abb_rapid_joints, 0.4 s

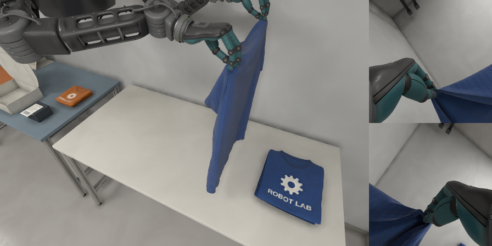R joints 70 44 -68 86 13 -42 65, 778 -244 1496, 64 1 -77, 77 0 64, 0, tips 17 40 125, 22 52 126, 8 51 126, -12 47 121. L joints 47 10 -26 84 -6 -53 31, 779 136 1505, 65 -1 -76, -76 0 -65, 0, tips 16 -44 124, 22 -53 126, 4 -46 124, -13 -47 122. Torso joints 751. Base. Camera 884 -741 1745, -32 65 -69, 90 44 0
T_ROB_R: MoveAbsJ [70.1,44.4,-68.3,86.3,13.0,-42.5,65.0], vmax, fine, tool0;
T_ROB_R: g_MoveTo 0.0;
T_ROB_R: Set_thumb [17.4,39.6,125.3];
T_ROB_R: Set_index [21.9,51.6,126.1];
T_ROB_R: Set_middle [8.4,51.3,126.2];
T_ROB_R: Set_ring [-12.4,46.9,121.2];
T_ROB_L: MoveAbsJ [46.6,9.7,-25.9,84.1,-6.5,-52.6,31.5], vmax, fine, tool0;
T_ROB_L: g_MoveTo 0.0;
T_ROB_L: Set_thumb [16.2,-43.7,124.3];
T_ROB_L: Set_index [22.1,-52.8,126.4];
T_ROB_L: Set_middle [3.8,-46.1,123.5];
T_ROB_L: Set_ring [-12.5,-47.2,121.9];
Set_torso [750.6];
Set_base [0.0,0.0,0.0];

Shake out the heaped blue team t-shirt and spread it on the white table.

T_ROB_R: Set_thumb [20.3,79.4,103.2];
T_ROB_R: Set_index [17.6,25.8,113.1];
T_ROB_R: Set_middle [5.5,38.8,119.2];
T_ROB_R: Set_ring [-12.4,47.4,121.1];
T_ROB_L: Set_thumb [20.1,-80.3,102.9];
T_ROB_L: Set_index [18.2,-26.3,113.5];
T_ROB_L: Set_middle [5.0,-39.2,119.3];
T_ROB_L: Set_ring [-12.5,-47.4,121.9];
Set_base [-0.2,0.0,0.0];
